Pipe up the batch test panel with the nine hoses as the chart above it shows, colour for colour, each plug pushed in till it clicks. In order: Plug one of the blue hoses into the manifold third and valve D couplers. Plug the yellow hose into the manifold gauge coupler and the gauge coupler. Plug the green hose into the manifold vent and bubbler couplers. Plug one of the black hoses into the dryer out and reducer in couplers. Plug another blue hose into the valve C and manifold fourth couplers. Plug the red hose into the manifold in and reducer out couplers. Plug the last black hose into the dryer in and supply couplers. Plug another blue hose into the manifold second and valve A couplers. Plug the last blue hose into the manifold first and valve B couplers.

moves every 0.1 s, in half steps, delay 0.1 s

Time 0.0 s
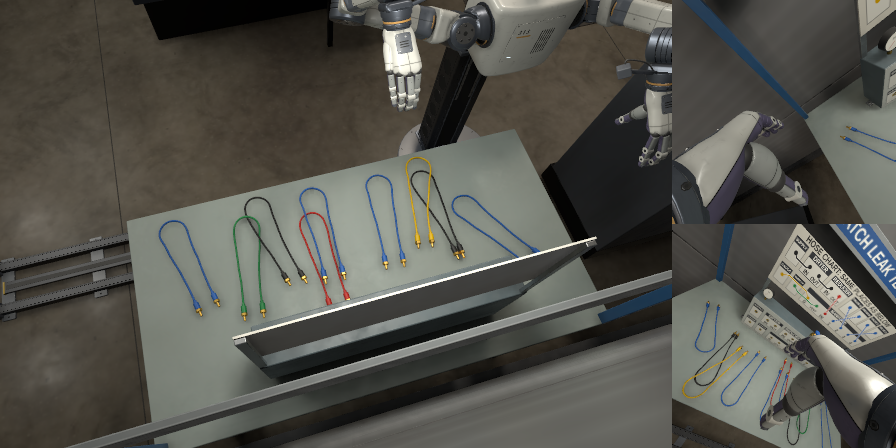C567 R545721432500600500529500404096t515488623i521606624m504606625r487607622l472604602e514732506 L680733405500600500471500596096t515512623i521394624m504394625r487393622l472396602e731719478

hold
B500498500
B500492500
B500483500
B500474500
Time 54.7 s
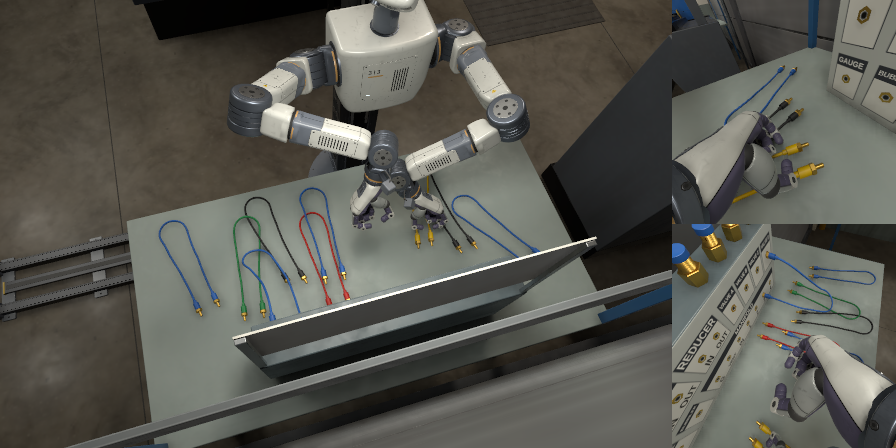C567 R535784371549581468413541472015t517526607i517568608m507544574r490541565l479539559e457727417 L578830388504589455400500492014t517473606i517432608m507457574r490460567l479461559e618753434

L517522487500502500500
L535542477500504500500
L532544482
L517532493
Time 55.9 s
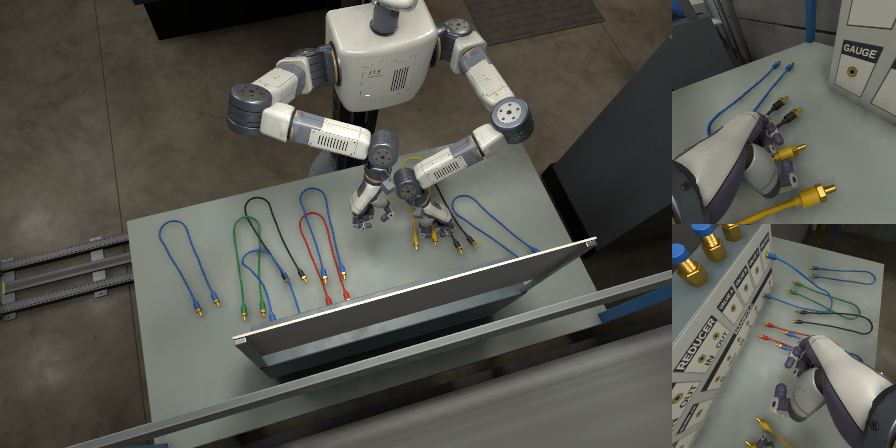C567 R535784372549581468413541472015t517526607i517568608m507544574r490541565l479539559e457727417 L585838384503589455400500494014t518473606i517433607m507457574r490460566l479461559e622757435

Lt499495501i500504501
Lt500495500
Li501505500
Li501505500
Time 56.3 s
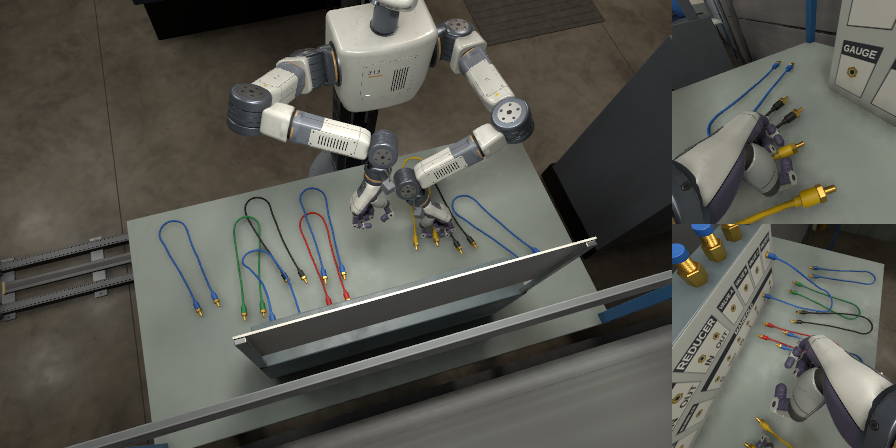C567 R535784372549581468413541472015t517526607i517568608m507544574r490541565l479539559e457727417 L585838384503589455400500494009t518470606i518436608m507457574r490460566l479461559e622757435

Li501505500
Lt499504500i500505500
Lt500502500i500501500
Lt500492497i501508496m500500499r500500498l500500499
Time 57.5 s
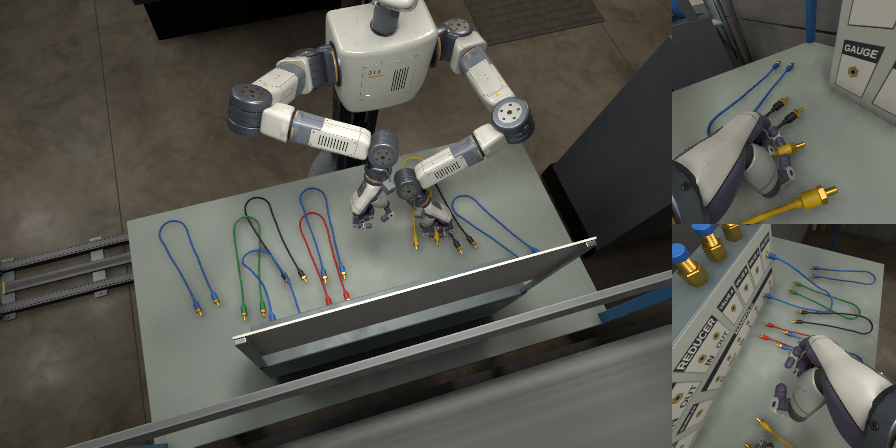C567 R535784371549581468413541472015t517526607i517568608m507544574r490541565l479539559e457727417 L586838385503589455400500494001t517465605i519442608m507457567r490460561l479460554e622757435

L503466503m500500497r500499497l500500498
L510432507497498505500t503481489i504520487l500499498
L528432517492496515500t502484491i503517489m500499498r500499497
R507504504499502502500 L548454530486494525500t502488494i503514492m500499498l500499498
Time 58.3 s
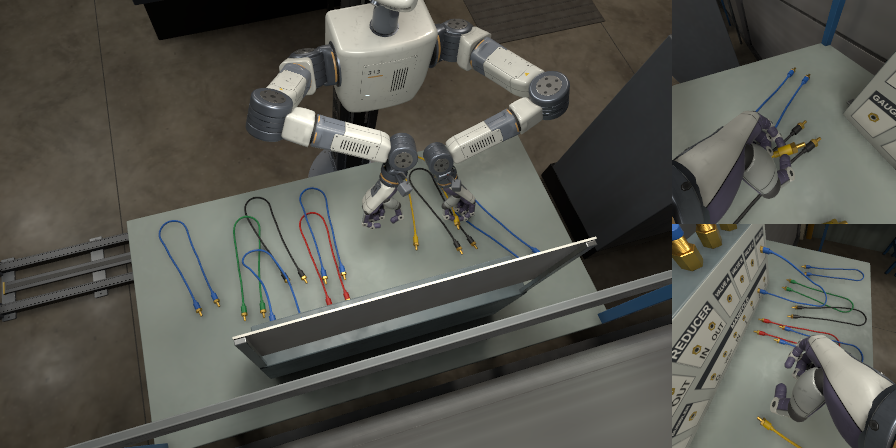C567 R544792374538585463408532480015t517526607i517568608m507544574r490541565l479539559e468726413 L599822392486581444404476489003t517466606i518442609m507455562r490458556l478458551e645749449

R584568530497524526500 L558474535484494530500
R581568529496524524500e654534499 L558474535485494527500
R583570528498524523500e652552506 L558474535485492527500
R584570526498522523500e635586505 L553476533485494527500
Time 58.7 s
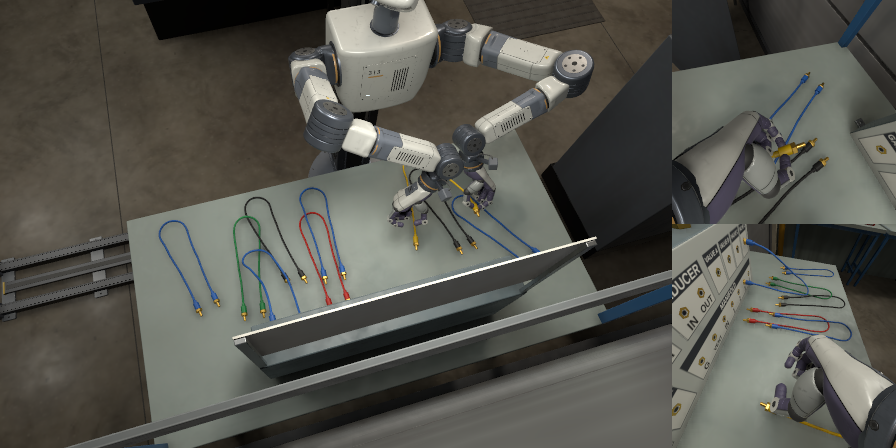C567 R559805379517589457401516495015t517526607i517568608m507544574r490541565l479539559e502731410 L609817398474571434410457489003t517466606i518442609m507455562r490457555l478458551e664750468

R573578523497518520500e606618499 L533486520490496517500
R555582517498514515500e577622501
R525576507498508509500e539606497
R504564501e510580493
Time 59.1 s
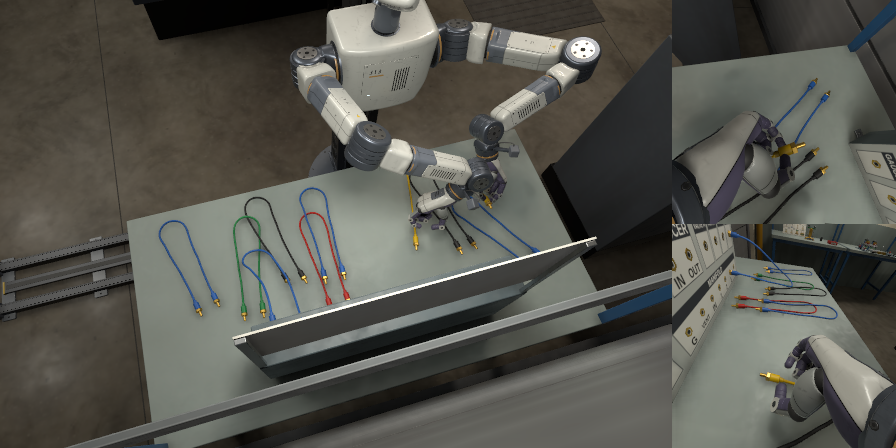C567 R575823384496589456400500510015t517526607i517568608m507544574r490541565l479539559e526753411 L617813403468562429417445489003t517466606i518442609m507455562r490457555l478458551e672753483

R500536500e496548493
R500510500e497514497
hold
R500500500
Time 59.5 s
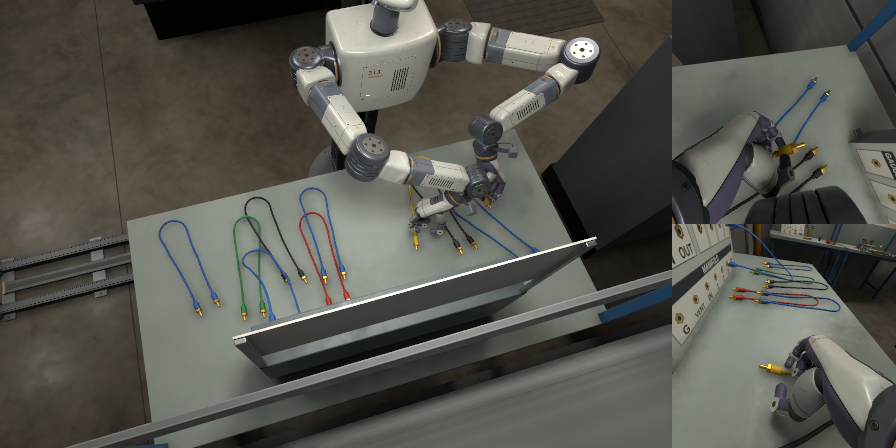C567 R575830384495589455400500510015t517526607i517568608m507544574r490541565l479539559e527765410 L617813403468562429417445489003t517466606i518442609m507455562r490457555l478458551e672753483

L500500500
hold
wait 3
R502498499
hold
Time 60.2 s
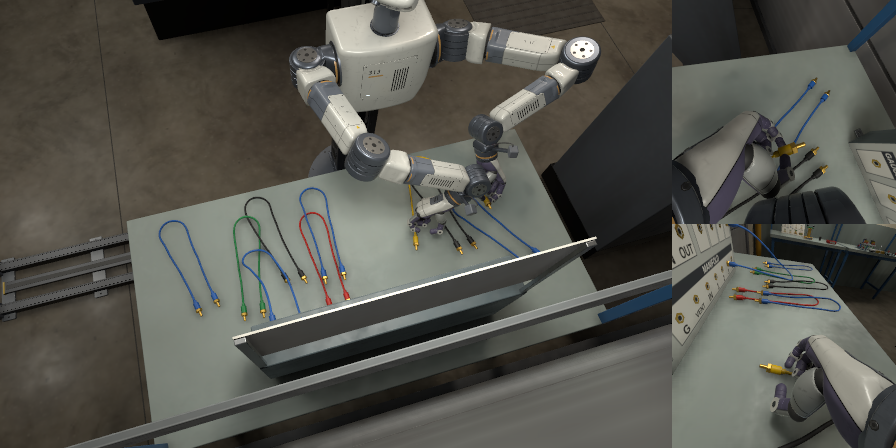C567 R575830384495589455400500510015t517526607i517568608m507544574r490541565l479539559e527764410 L617813403468563429417445489003t517466606i518442609m507455562r490457555l478458551e672753483

R501500502
hold
hold
R480514487500490500500e468514484
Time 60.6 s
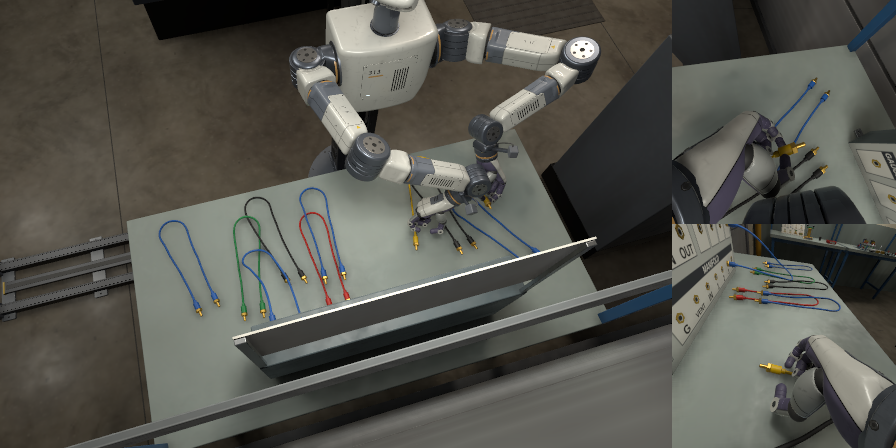C567 R575830385495589455400500510015t517526607i517568608m507544574r490541565l479539559e527764410 L617813403468563429417445489003t517466606i518442609m507455562r490457555l478458551e672753483

R464526477500480500500e446532472
R467534480500482500500e452544476 Le500500500
R482536489500490500500e474546489
R495532497e489540497
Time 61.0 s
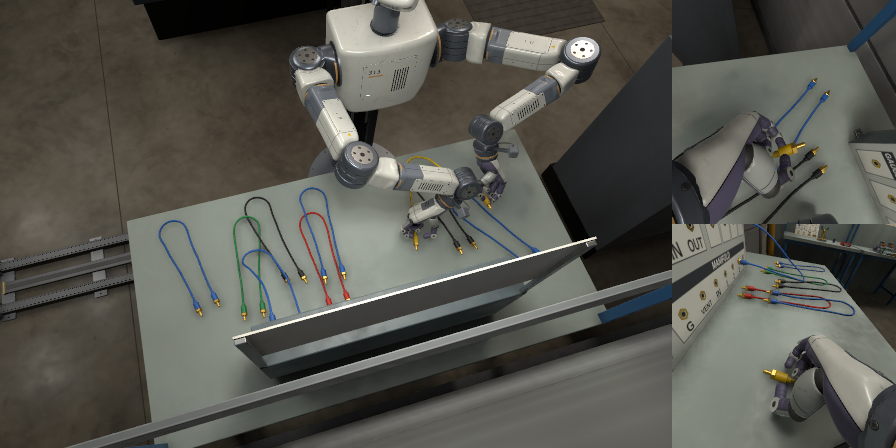C567 R570834381500589455400500500015t517526607i517568608m507544574r490541565l479539559e519770406 L616813403468563429417445489003t517466606i518442609m507455562r490457555l478458551e672753483

R500522500e494528500
R500512500
hold
hold
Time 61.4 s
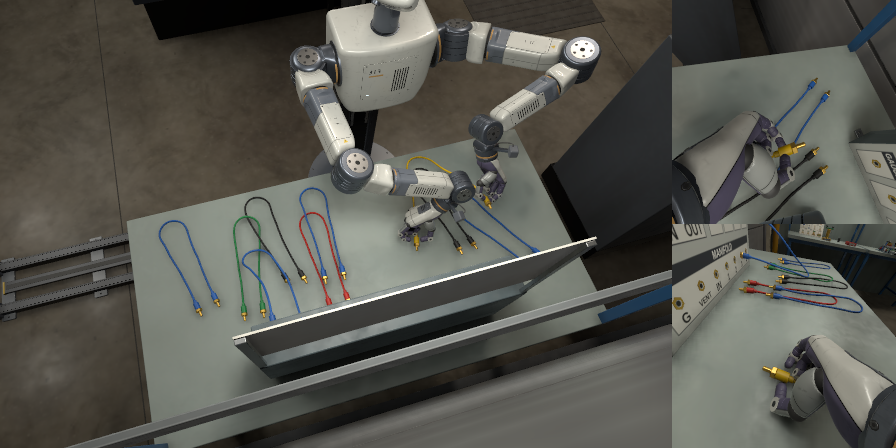C567 R570838381501589455400500498014t518526606i517568607m507544574r490541565l479539559e518776405 L617813403468562429417445489003t517466606i518442609m507455562r490457555l478458551e672753483

hold
R500506500500500500500t499504501i500496501
hold
Ri500495500
Rt500503500i501495500 Lt501491496i502512492
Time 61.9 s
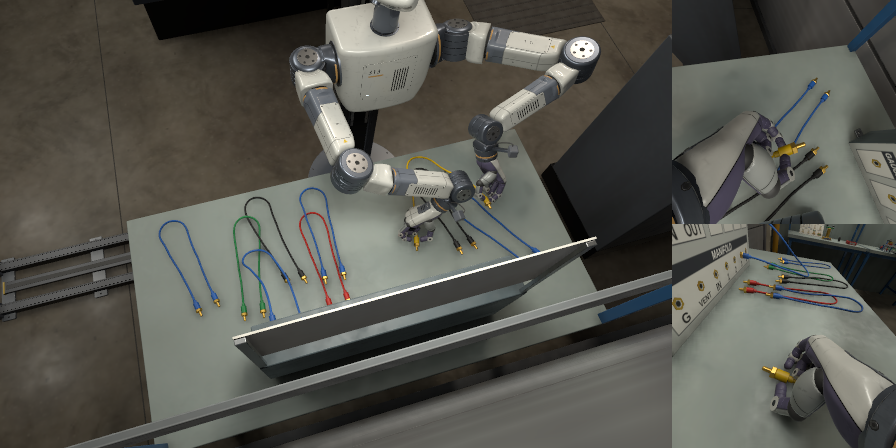C567 R570838381501589454400500498011t518528607i518565608m507544574r490541565l479539559e518776405 L617813403468563429417445489003t517466606i518442609m507455562r490457555l478458551e672753483

Ri501495500
Rt499502500i500495500
Rt499503500i500495500
Rt499502499i500497499
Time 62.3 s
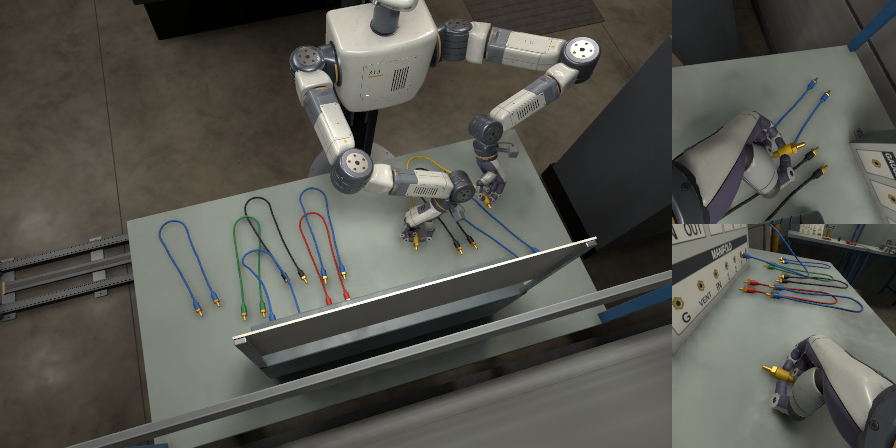C567 R570838381501589454400500498006t518531606i518560608m507544574r490541565l479539559e518776405 L617813403468563429417445489003t517466606i518442608m507455562r490457555l478458551e672753483

Rt501511494i502490494m500500497r500500498l500501498
Rt502519490i504484489r500500497l500500497
Rt502521488i504482487m500500497l501500497
Rt502521489i504480488m500500497r500500497l501501497
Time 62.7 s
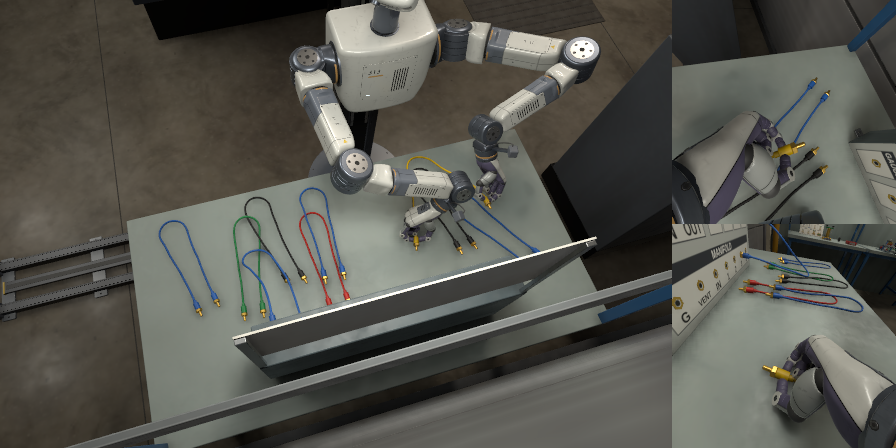C567 R569839381501589454400500498003t518533605i519558606m507544572r490541564l479539558e518776405 L617813403468563429417445489003t517466606i518442608m507455562r490457555l478458551e672753483

Rm500500497r500500497l501501498
Rm500500497l500500498
Rt502520488m500500497r500500497l500500498
R499498496 L498502492
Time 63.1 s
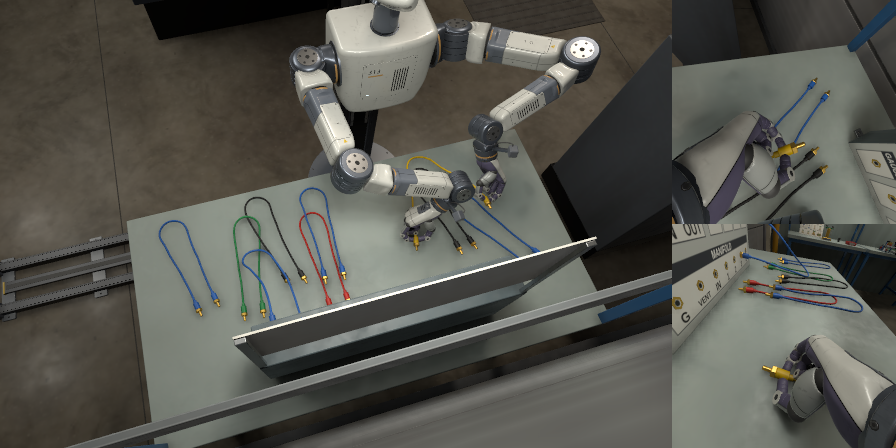C567 R569839381501589454400500498002t518534605i519558607m507544569r490541560l479540555e518776405 L617813403468562429417445489003t517466606i518442608m507455562r490457555l478458551e672753483

R497466488501498498500m500500497r500501497l500501498e486466494 L479502464505500503500
R493432475502496491500t502518489i504481488m500500497l500501498 L460500433510500507500
R481440449505490482500t501515492i503484490r500501498e454406486 L449498417512500507500e451482418
R471468427509484473500t501511494i502487493m500500497r500501498l500501498e429422483 L446498416510500507500t501489495i503513492e446486420
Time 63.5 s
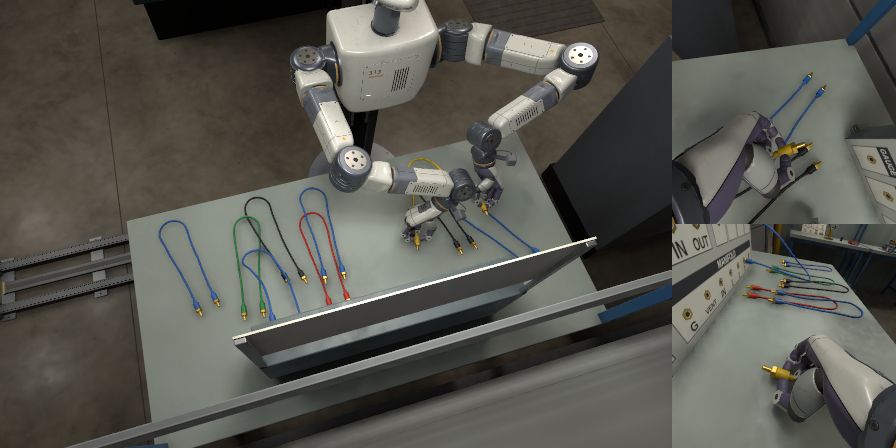C567 R569831379504589455400503497002t518534605i519558607m507544565r490541557l479541552e515770404 L613814396466564431418444487003t517466606i518442608m507455562r490457555l478458551e668752475

R467480414510480468500t500509495i502489494m500501498 L450498419510500507500t501487494i503515491e445494426
R468486411510480468500t501512494i501486492r499501499l500501499 L451500418511500509500t502485492i504517489e442500429
R470488411508480469500t502514492i499485490r499501500 L452500420510500507500t502483491i504519488
R475492414506482471500t503516491i503483489 L454500428510500507500t503481490i505520486
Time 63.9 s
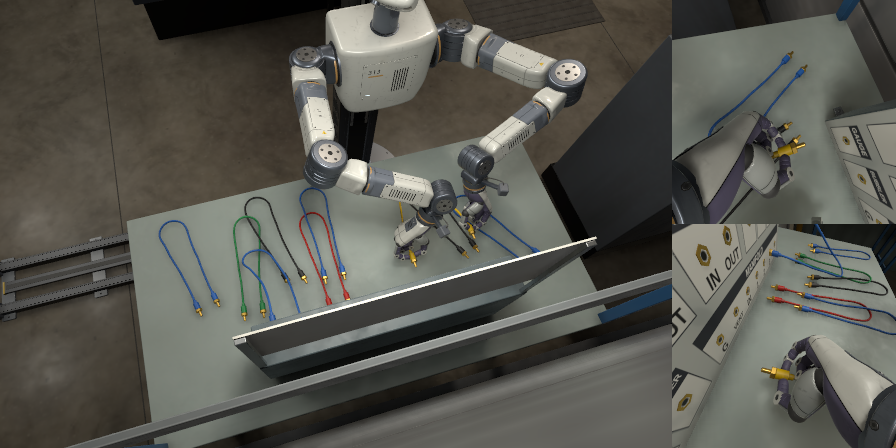C567 R564826362528588463404524485003t517534606i519558608m507545562r490542556l478542550e498759401 L601814378463568437422440482003t517466606i518442608m507455562r490457555l478458551e656750459

R490502428503488482500t503518489i503481487 L465500443508500506500t503479488i505522484
R503510447t503520487i504479485 L476500459506500505500
R511508472i505480486 L490500480
Rt503520488 Lt502482491i504518488
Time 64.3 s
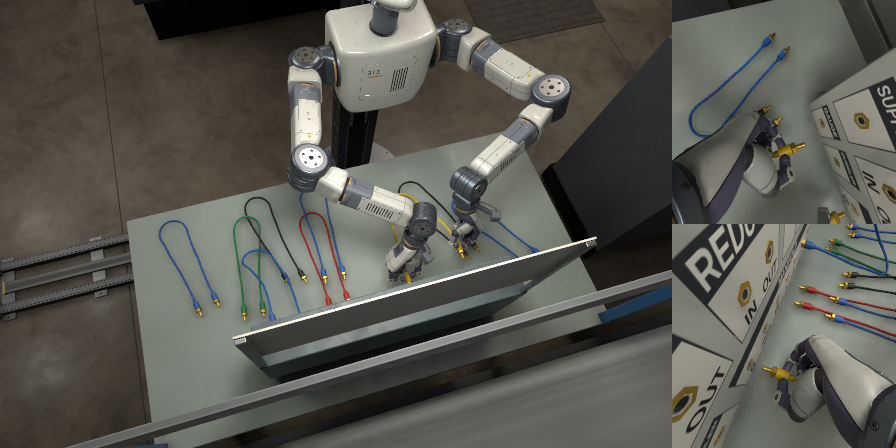C567 R561826348543585469410538477002t518534606i518558608m507545562r490543556l478542550e490762400 L593814366460570441424439478002t517466606i518442608m507455562r490457555l478458551e646752448

Rt502516491i503483489 Lt502487494i503515491m500499499r500499499l500499499
Rt502512494i503486492m500501499r500501499 L500498500t501491496i502511493
Rt501508496i502490495
Lm500501500l500501501
